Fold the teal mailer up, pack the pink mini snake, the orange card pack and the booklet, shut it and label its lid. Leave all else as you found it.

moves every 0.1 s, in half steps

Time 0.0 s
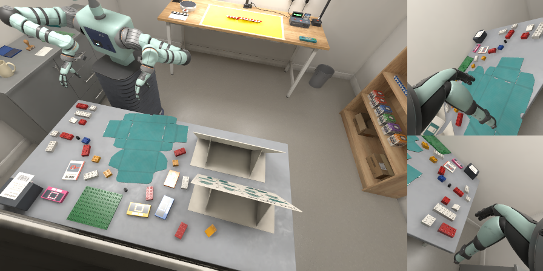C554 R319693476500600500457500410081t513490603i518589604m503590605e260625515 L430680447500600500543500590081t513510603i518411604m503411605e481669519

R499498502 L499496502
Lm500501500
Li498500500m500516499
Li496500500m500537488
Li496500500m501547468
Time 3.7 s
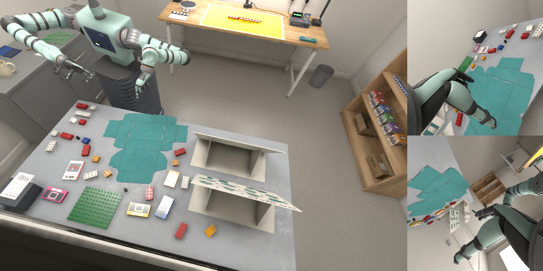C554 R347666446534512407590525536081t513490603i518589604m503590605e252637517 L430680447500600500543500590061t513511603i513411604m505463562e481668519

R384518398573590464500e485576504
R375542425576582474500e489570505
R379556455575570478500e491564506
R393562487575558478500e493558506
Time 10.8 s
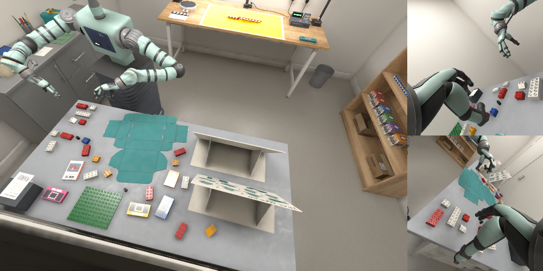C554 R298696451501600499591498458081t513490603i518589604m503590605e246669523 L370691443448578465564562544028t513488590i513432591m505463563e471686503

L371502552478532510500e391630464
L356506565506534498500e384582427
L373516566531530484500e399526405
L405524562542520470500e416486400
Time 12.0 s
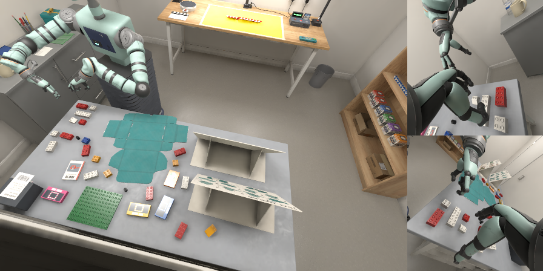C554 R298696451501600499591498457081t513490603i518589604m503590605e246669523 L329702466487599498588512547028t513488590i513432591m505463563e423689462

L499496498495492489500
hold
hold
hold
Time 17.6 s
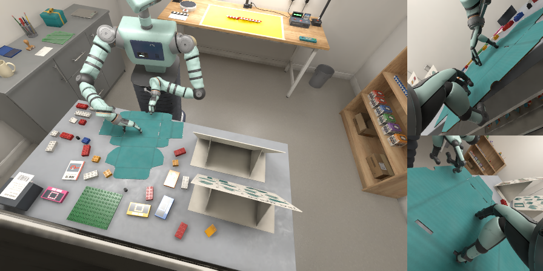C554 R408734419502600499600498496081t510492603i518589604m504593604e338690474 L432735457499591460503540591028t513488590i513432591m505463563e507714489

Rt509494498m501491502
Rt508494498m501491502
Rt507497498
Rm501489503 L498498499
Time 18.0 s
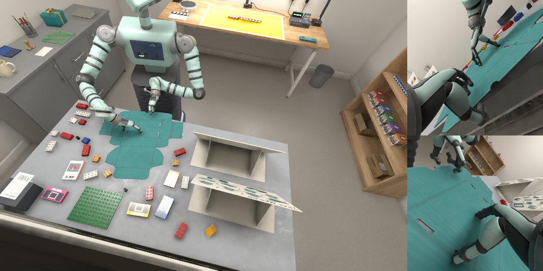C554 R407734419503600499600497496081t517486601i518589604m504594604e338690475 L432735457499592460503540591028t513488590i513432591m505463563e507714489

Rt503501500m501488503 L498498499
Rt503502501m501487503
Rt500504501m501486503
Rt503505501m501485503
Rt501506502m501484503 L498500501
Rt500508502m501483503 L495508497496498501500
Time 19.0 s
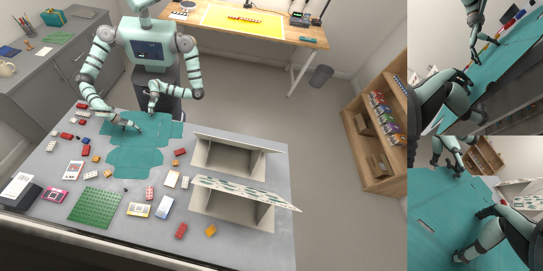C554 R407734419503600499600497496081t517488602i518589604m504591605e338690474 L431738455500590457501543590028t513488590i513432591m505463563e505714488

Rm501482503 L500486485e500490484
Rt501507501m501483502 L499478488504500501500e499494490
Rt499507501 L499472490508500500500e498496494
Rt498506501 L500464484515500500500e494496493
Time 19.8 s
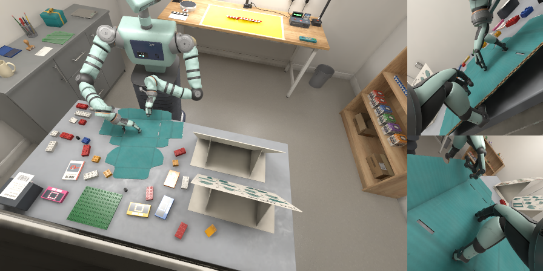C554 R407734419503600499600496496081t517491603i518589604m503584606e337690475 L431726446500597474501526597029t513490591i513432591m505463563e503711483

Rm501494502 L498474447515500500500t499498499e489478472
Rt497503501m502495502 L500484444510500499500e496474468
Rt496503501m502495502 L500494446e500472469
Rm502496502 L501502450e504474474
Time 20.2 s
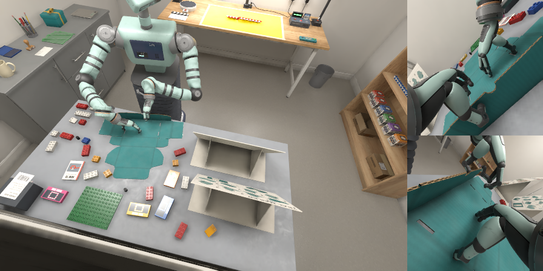C554 R407734419503600499600496496081t516492603i518589604m503585606e337690475 L430723435500598482502518598029t513490591i513432591m505463563e501706477

Rm502498502 L500510454e505476480
Rt495503500m502499502 L500516461e504482484
Rm502500501 L502518467t500498499e505486488
Rm502500501 L502518475e504490493
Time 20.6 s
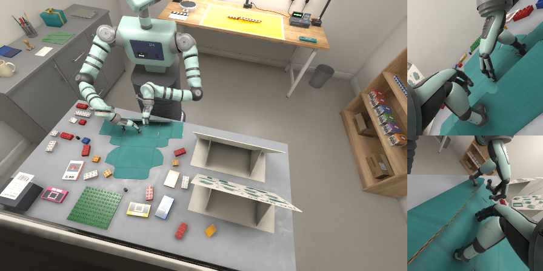C554 R407733419503600499600497495081t516493603i518589604m503585606e337690475 L430726427500598483501517598029t513489590i513432591m505463563e502702473

Rt495502500m502501501 L502516483
Rt495502500m503501501 L503514487
Rt495502500m503502501
L501512489500498500500
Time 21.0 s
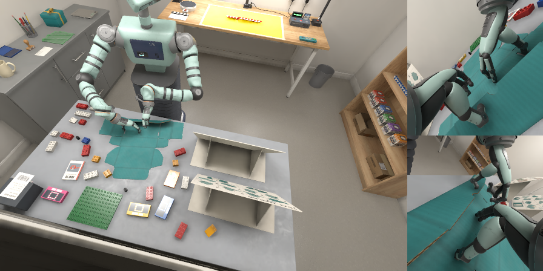C554 R407734420503600499600497495081t514493603i518589604m502586606e338690475 L430727426500599483502517598029t512490590i513432591m505463563e503701473

Rm504503501 Lt501497499
hold
Rm504504500
Lt502497499
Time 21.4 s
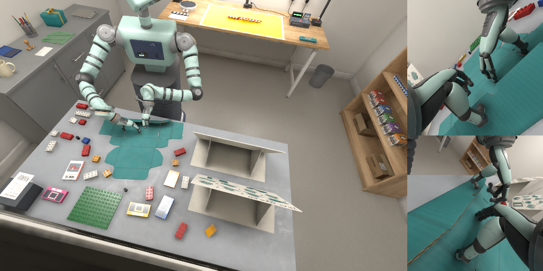C554 R407734420503600499600497495081t514494603i518589604m503588606e338690475 L430727426500599483501517599028t512489590i513432591m505463563e502701473

Rm504504500
Lt503498500
L501504498
L501492510
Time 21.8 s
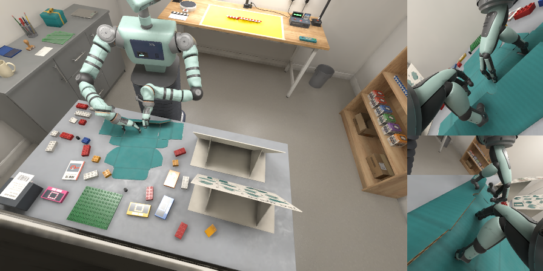C554 R407734420502600499600498495081t514493603i518589604m505590605e338690474 L430727426500599483501517599028t513488590i513432591m505463563e502702473

Rm501502500 L500484525
Rt495502500 L501482537t502500500
Rt494502500 L502484547t501500500e496520518
Rm500502501 L501494551t500501500e495522522
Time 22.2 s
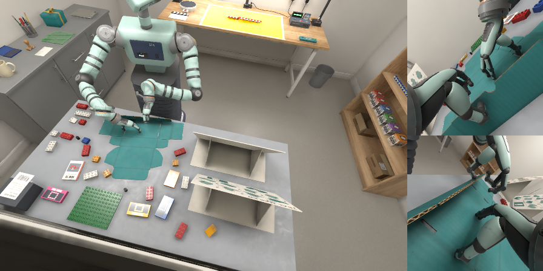C554 R407734419502600499600498495081t515493603i518589604m506590605e338690474 L430723434500598483501517598027t515487590i513432591m505463563e502705476

Rt494502500m499502501 L500496548502502499500e496524524
L503488543502506499500t499501500e497518519
Rm499502501 L504472532504510499500t499501500e499510511
Rt494502500m498502501 L506450517506514498500t499501500e493500498
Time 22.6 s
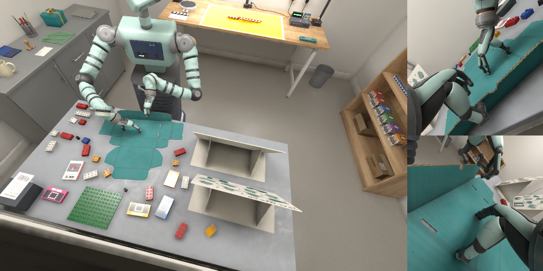C554 R407734420502600499600498496081t514494603i518589604m505590605e337690474 L431720443499599484505516599028t514488590i513432591m505463563e501709480

L506452507506514498500
Rt493502500 L502476501
hold
Rm498502500
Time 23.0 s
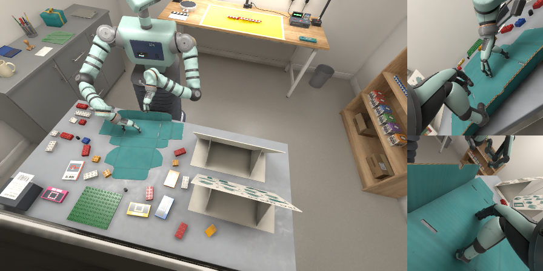C554 R407734420502600499600498496081t514493603i518589604m504590605e337690474 L431714445499599486511514598028t513489590i513432591m505463563e500709479

hold
Rm497502500
hold
L503500497
L503502497
hold
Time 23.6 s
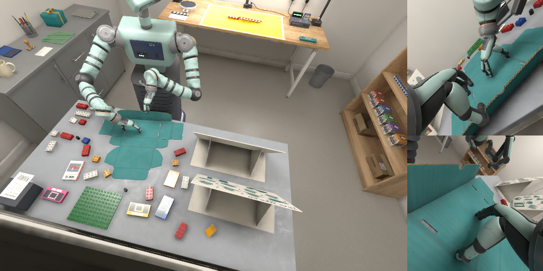C554 R407734420502600499600498496081t514493603i518589604m504590605e338690474 L432714444499599486511514598028t513489590i513432591m505463563e501709479

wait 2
Rt493502500
Lt500502503i500497504m500500503
Rm497502501 L501498498t502507509i500491511m499498517
Lt500514513i502483513m499481535
Lt498517510i503485509m499454538
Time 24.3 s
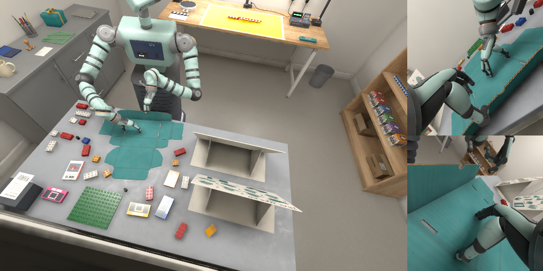C554 R407734420502600499600498496081t514493603i518589604m504590605e338690474 L432714444499599486511514598041t515496599i513421602m504461581e501709479

Lt499514505i505489502m499455525
Rm497502500 Lt499508500i502496499m499468508
Lt500504499i502498500m500483500
hold
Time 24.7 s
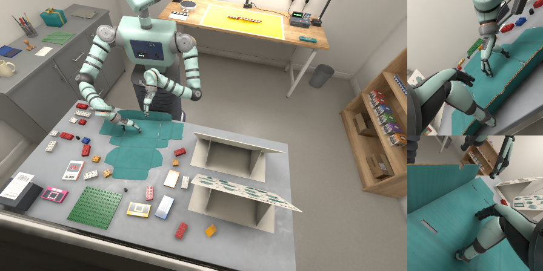C554 R407734420502600499600498496081t514493603i518589604m503590605e338690474 L432714444499599486511514598081t513509604i517411604m503416606e501709479

hold
L525500510502522499500t500491501i500504501m500505500
Rm498500501 L551498520505546497500t500486502i500508501m500511500
L560498524507554496500t500492501i500511500m500511500
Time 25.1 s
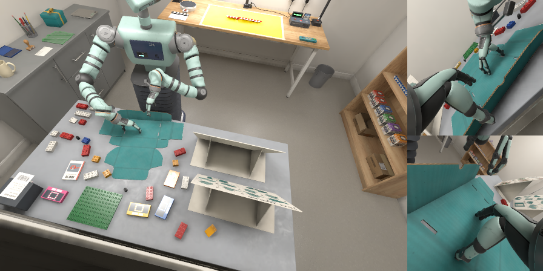C554 R407734420502600499600498496081t514493603i518589604m502591605e338690474 L437714447498599488528512595074t513503604i518418606m504416606e513704479

Rm499499501 L560498524507554496500t500495500m500505500
Rt492503500 L558498526507554496500t500497500m500505500
L558496526507554494500t500496500i500499499
L558496524507554494500i500501500m500501500
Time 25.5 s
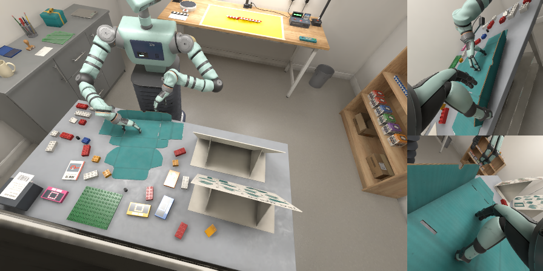C554 R407734420502600499600498496081t513493603i518589604m502591605e338690474 L450714453498600494564506576060t513497605i518425605m504424606e536692487

Rm500499501 L558498524507554496500t500488500i500508500m500504499
Rt494503500 L558498524507554496500t500498500i500502500m500501500
L553496521507550496500t500502500i500499500
L532496512506530498500
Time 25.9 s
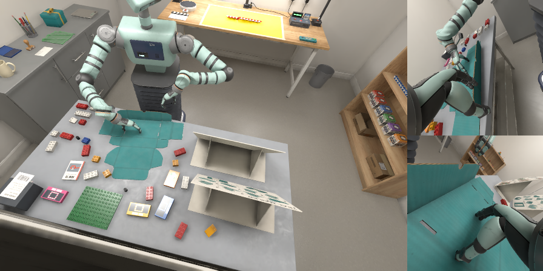C554 R407734420502600499600498496081t513493603i518589604m503590605e338690474 L463713459500600499589501545053t513493605i518428605m504426605e550678498

Rm500499501 L511498501502510499500
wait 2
Rt494503500m500498501
hold
L498498501
Rt495503500
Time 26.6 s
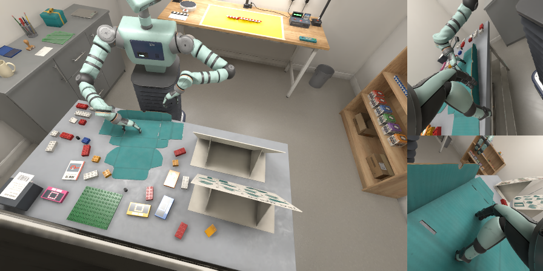C554 R407734420502600499600498495081t513492603i518589604m503590605e338690474 L464713459500600500591500541058t513496605i518426605m504426605e551676499

Rm501498502
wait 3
Rm500497501
hold
hold
L501524496
L506548492500498500500
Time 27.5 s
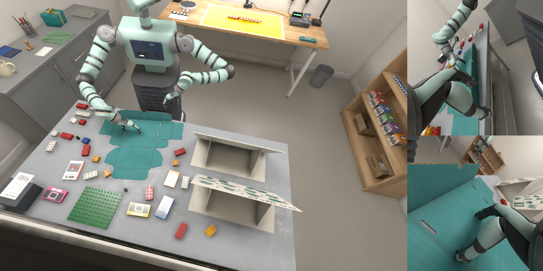C554 R407734420502600499600498495081t513492603i518589604m503590605e338690474 L464716459500600500591500541058t513496605i518426605m504426605e551677499

Rm500497502 L508554490e493540522
L508556490500498500500
Rm500496502 L508556490500496500500
L509550487499494498500
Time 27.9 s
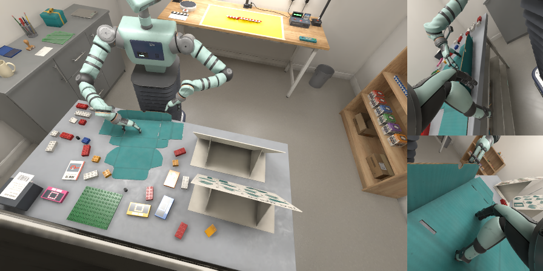C554 R407734420502600499600498495081t513492603i518589604m503590605e338690474 L466728457500600500590500543058t513496605i518426605m504426605e549686504

L510526475499482498500
L508502461500466500500
L499492455500456500500
L484490457500450500500
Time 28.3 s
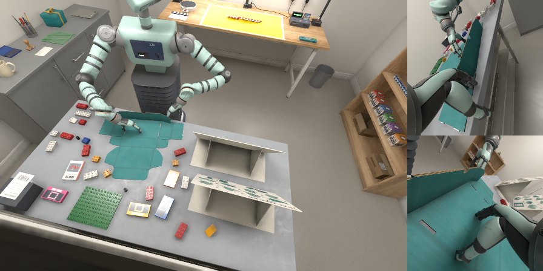C554 R407734420502600499600497496081t513492603i518589604m503590605e338690474 L468732450500600500578500563057t513496605i518426605m504426606e547690504

Rm501496501 L476488463499446498500e461544477
L470486471499446498500m499499500e452548473
L466486480500446500500
L461486485500446500500
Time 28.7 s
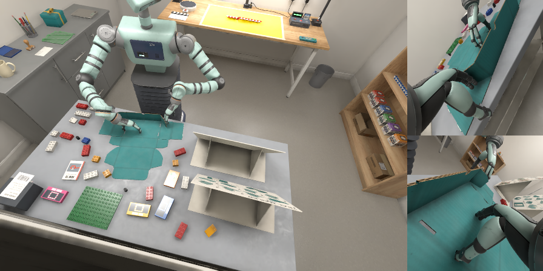C554 R407734419502600499600498495081t513492603i518589604m504590605e338690474 L462729443500600501546499589057t513496605i518426605m503426606e537699498

L456484491500450500500m500498499
L451484496500454500500i500499500m500499500
L451486501499464498500
Rm500495502 L453490504499476498500m500501500
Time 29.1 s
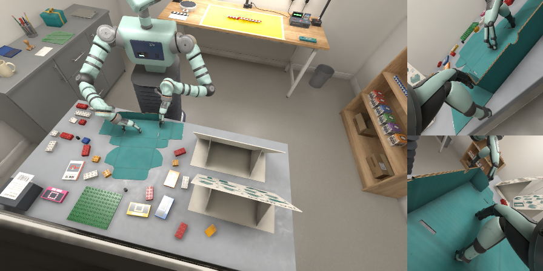C554 R407734419502600499600498495081t513492603i518589604m504590605e338690474 L452726442500600500513500599058t513496605i517426606m503424605e520708490

L470496504i501499500
L488498501500498500500
hold
hold
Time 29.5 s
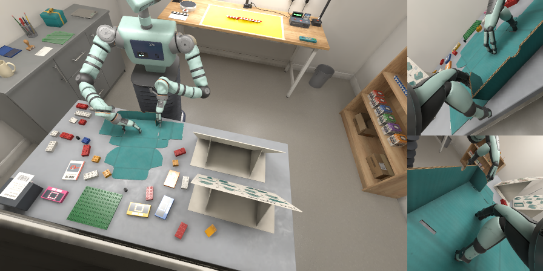C554 R407734420502600499600498496081t513492603i518589604m503590605e338690474 L448726442500600500508500600058t513496605i518425606m503425605e515710489

hold
L492500500t500497500i500503500m500505500
L486500502i500504500
L482500503t500497500i500504500m500505500
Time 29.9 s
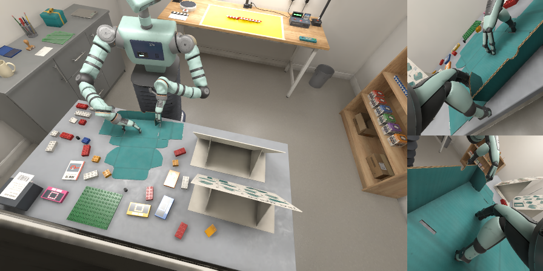C554 R407734420502600499600498496081t513492603i518589604m503590605e338690474 L447726442500600500508500600054t513494605i518427605m503429605e514711489

Rt495503500 L482500503t500497500i500504500m500505500
L482498503t500497500i500504500m500505500
Rm501494502 L484498502t500497500i500499500m500505500
L484498502t500497500m500505500
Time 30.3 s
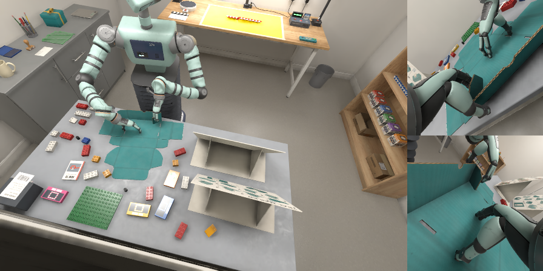C554 R407734419502600499600498496081t513492603i518589604m503590605e338690474 L443726443500600500508500600046t513491605i518431605m503435605e510712488

L486500502t500496500m500505500
L490500503t500496500m500505500
L494498502t500496500m500505500
L496498501t500495500m500505500
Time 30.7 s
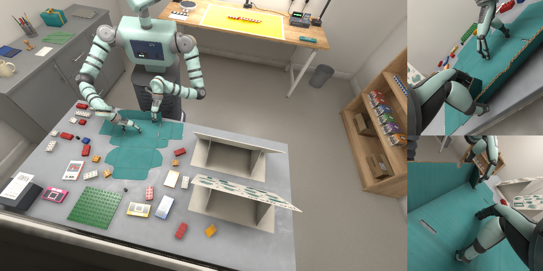C554 R407734419502600499600498495081t513492603i518589604m504590605e338690474 L441726444500600500508500600040t513487605i517428605m503441605e508713488

Lm500505500
Lt500495500m500505500
Rm500493501 L500500500t500495500m500499500
Lt500499500m500501500
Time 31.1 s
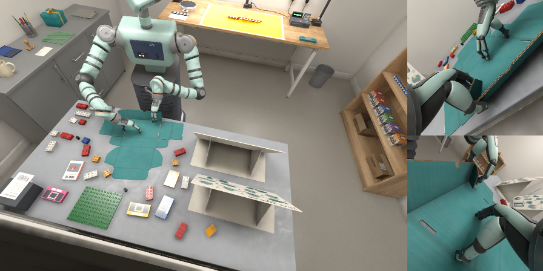C554 R407734419502600499600498495081t513492603i518589604m504590605e338690474 L441726444500600500509500600034t513483605i518428605m503444606e508713488

Lt500490497i500507499m500504498
Lt501480494i500515499m501509497
Lt502473490i500519497m501512495
Rm501493502 Lt502479492
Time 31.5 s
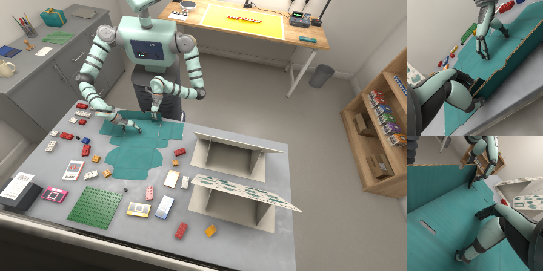C554 R407734420502600499600498496081t513492603i518589604m503590605e338690474 L441726444500600500509500600011t513469601i518442604m504449604e508713488

L498498501t501490497m500511497
Lt500501502i500498501m500509499
Lt501498500i500501500m500510497
Lt501493498i500502500
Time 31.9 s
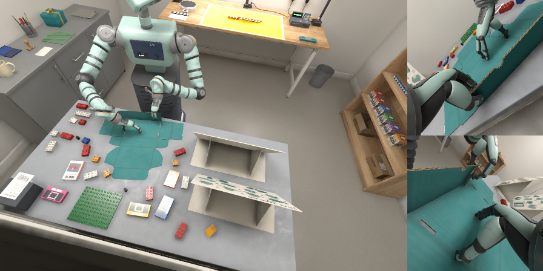C554 R407734419502600499600498496081t513492603i518589604m504590605e338690474 L441726444500600500509500600006t513468602i518446604m504453604e507713488

Rm500493503 Lt501496499i500499500m500504498
L499500498t501492498i500502500m500508498
Lt502488496i500503499m501509497
Lt501493498i500501500m501507498
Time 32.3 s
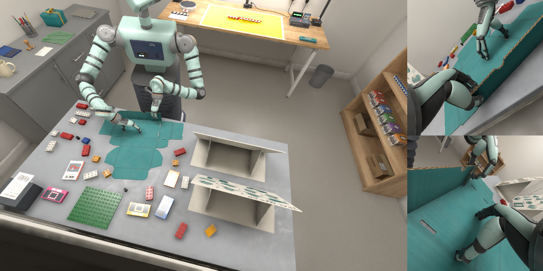C554 R407734420503600499600497496081t513492603i518589604m503590606e338690474 L441725444500600500509500600004t513468603i518448603m503454605e508713488

Rm501492502 Lt502490497i500501500m501508497
Lt502487495i500503499m500510495
Lt501491497i500503499m500506497
Lt500499500i500500499m500501500
Rm501492501 Lt500501500i500498500m501499500
Lt500502500i500497501m500498500
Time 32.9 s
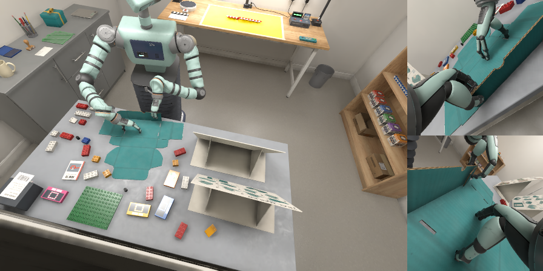C554 R407734419503600499600497495081t513492603i518589604m503590606e338690475 L441725444500600500509500600005t513469603i518449602m504453605e508713488

Lt500502500i500496501m500497500
Lt500502500i500496501m500497500
Lt500509500i500491501m500489500
Lt500517501i500484502m500484500
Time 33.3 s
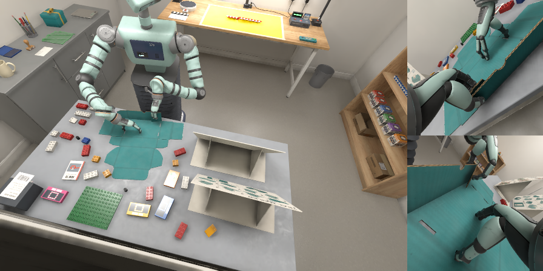C554 R407734419502600499600498495081t513492603i518589604m504590605e338690474 L441726444500600500509500600015t513473604i518444604m504448605e508713488

Lt500523501i500482502m500482500
Lt500520500i500473499m500484500
R497508505t498513503i500495501m500492501 L497492490t500516500i500474496m500483500
R503492510t499512502i500489501m500488500 L494480477500502500500t500516499i500486498m500483500
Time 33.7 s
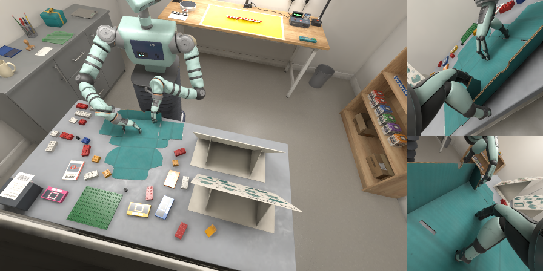C554 R407734420502600499600498496081t512494603i518588605m503590605e337690474 L441725443500600500508500600064t513497604i518414604m504427606e507713487

R504470515i500488501 L494458477500506500500t500512499i500498500m500485499
R501448520500498500500t502505500i500495500m500494500 L497432490500512500500t500509499i500504502m500489500
R494434524t501502500i500496500m500495500 L499434496498524501500i500502501m500494500
R486430526t501511500i500493500m500495500 L497460488498542501500i500499500
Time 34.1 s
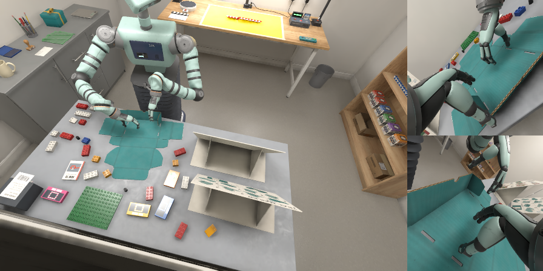C554 R407724423502600499600498496061t513504604i518577605m503578605e333686474 L440714439500600500519500598081t513510603i518412604m504411606e505709481

R477436529502502499500t500501500i500499500m500498500 L497482480500552500500
R470448537502508499500t500506500i500496500m500497500 L496494476500554500500
R465464546501512502500t500495500i500501500m500500501 L493498475500554500500
R461482558501518502500m500500501 L494498477500554500500e511490495
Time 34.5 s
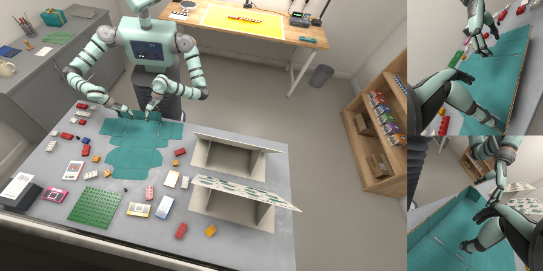C554 R401713431501600499600499491052t513508605i518573606m503574605e322680478 L439712434501600500557499582081t513510603i518410604m504410606e512703478

R459494564502522499500m500501500 L494500479501554502500e505494495
R459498564502522499500 L494502477499554502500e500492492
R459500564502524501500 L495504474498556501500e493490487
R461500564502524501500 L494506477498556501500e485490483
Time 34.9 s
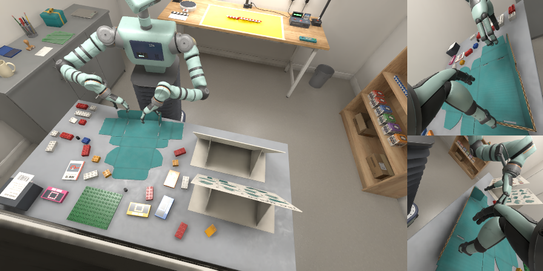C554 R391712445501600499596499473057t513504605i518574606m503575605e309678491 L437713428500600500586500551081t513510603i518410604m504410606e512701476

R461500564502522499500 L494508477499554502500e480490480
R459500564502522499500 L494510477499554502500e475488477
R465508555501520502500 L494520479498552501500e468490479
R475524538501514502500 L495536481498548501500
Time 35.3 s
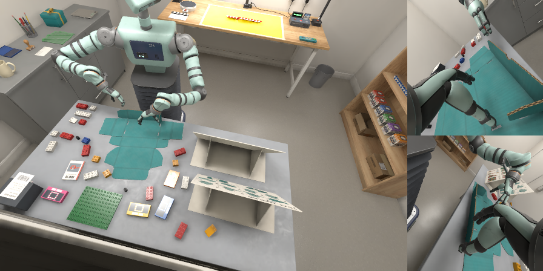C554 R383713458500600499590499457058t513504605i518574606m503575605e299673506 L435716423499600500599501512081t513510603i518410604m504410606e507698471

R484536519502510499500 L496552486498534501500
R493542504502506499500 L500566494500514500500
R496544499501504502500 L502562499500504500500
R498542499 L502548501
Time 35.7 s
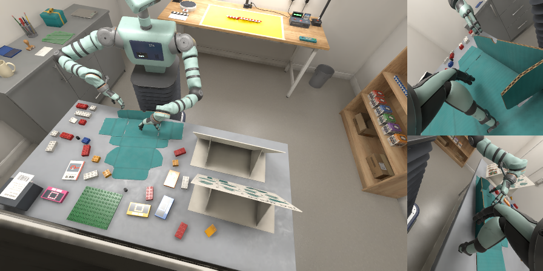C554 R380723460500600500588500452058t513504605i518574606m503575605e299677511 L435730420498600501600502496081t513510603i518410604m504410606e502702473

R498542499500502500500 L501534502
R496544501500504500500 L501528504
R493532489500512500500 L501522504
R490510470500526500500
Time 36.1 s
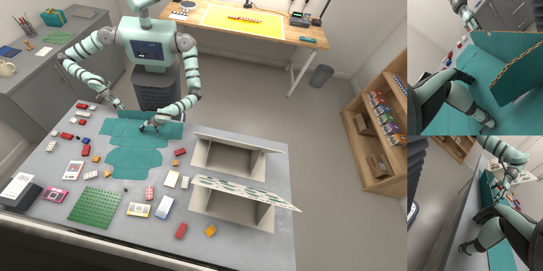C554 R379732459500600500585500448058t513504605i518574606m504575605e300683513 L435734421497600499600503497081t512512603i518410604m503410605e501704474

R492494454500540500500e514524492 L502520501501500496500
R506490451498548501500
R516488459498552501500 Lt501498501
R524486467500554500500 L502520501
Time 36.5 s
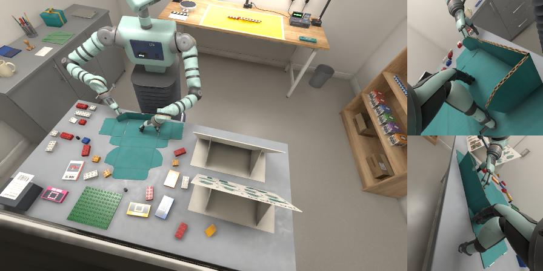C554 R379731450500600500563500422057t513504605i518574606m504574605e305689510 L435734421497600499600503497081t512512603i518410604m503411604e501704475

R531488475500554500500
R536486480500554500500 Lt502497501
R540484485500554500500 Lm500499502
R545482490501550502500
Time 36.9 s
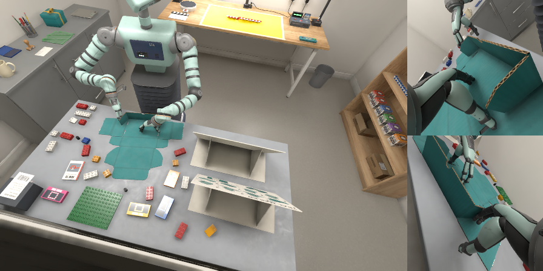C554 R387728445500600500526500403057t513504605i517574606m503575605e316699502 L435734420496600499600504497081t512512603i518410604m504411604e501704475

R548482494501540502500i500501500 Lt501496501
R549488498500528500500 Lt502496501
R539494500500516500500i501502500 Lt501496501
R519496501500506500500 Lt499496501
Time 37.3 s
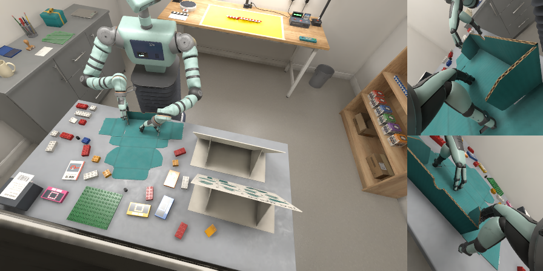C554 R396726444500600500503500400058t513504605i517574606m503575605e330706494 L435734420496600499600504497081t512511603i518410604m504410605e501704475

R504498501500502500500 Lt502496502
Lt501496502
Ri500500499 Lt504496502
R504498499t500504500i500496500m500495500 Lt503496501
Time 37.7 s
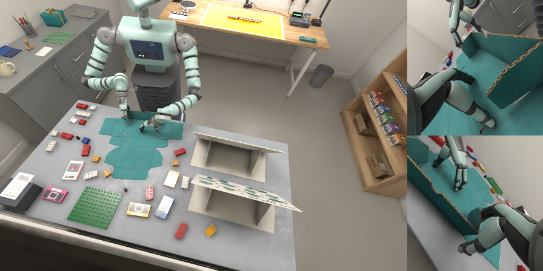C554 R397726445500600500502500400058t513504605i518575605m503575605e331707494 L435734420496600499600504497081t513511603i518410604m504410605e501704475

R511498501i500495500
R515498502t500504500i500494500m500495500 Lm499500502
R517498502t500504500i500495500m500495500
R516500500t500504500i500495500m500495500 Lt502495502
